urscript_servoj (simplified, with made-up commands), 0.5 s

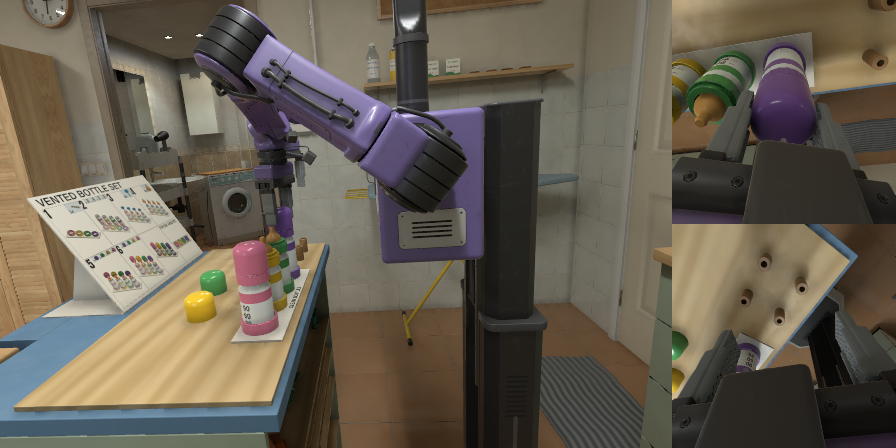R joints 146 72 55 126 73 119 -125, 382 -281 211, 0 0 -100, -72 -69 0, 94. L joints 128 5 73 102 -29 -86 91, 357 -79 164, 0 0 -100, -32 -95 0, 57. Torso joints 730. Base. Camera 137 784 344, 10 -97 -23, -99 -8 -8
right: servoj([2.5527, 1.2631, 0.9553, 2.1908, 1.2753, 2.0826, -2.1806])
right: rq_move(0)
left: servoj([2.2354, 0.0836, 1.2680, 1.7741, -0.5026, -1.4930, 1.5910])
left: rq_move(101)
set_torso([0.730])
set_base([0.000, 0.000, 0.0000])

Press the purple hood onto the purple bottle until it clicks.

left: servoj([2.2030, 0.0790, 1.2579, 1.7885, -0.5513, -1.4667, 1.6016])
left: rq_move(61)
set_base([0.000, 0.000, 0.0001])
